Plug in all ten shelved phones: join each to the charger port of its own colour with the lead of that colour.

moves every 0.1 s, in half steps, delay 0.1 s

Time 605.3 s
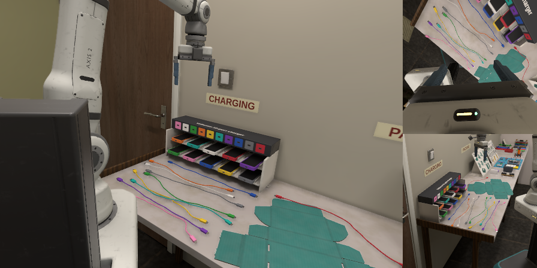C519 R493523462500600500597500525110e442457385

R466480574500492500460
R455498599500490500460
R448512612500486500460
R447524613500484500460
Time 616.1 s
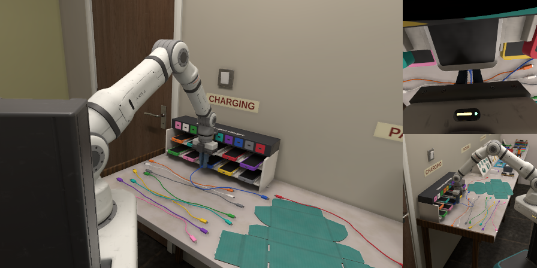C519 R510623502500600501581500441019e475502443

hold
hold
hold
R501482490
R506466475500504500500
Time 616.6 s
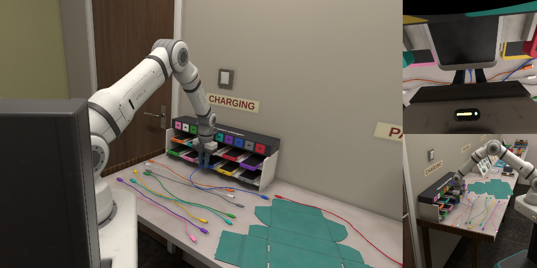C519 R510623502501600501581500441020e475501442

R525460446500518500500
R546468419500536500503
R572478405500554500500
R587486403499568501500
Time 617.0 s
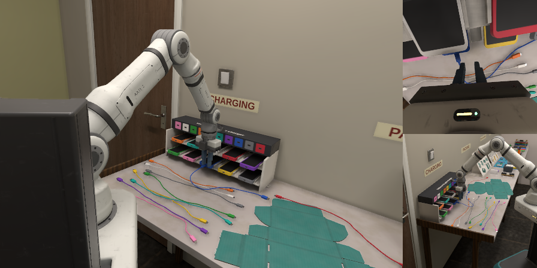C519 R517616489501600501569500428021e479493432

R596492406499578501500
R601494409499584501500
R601496409499586499500
R601498412499586499500
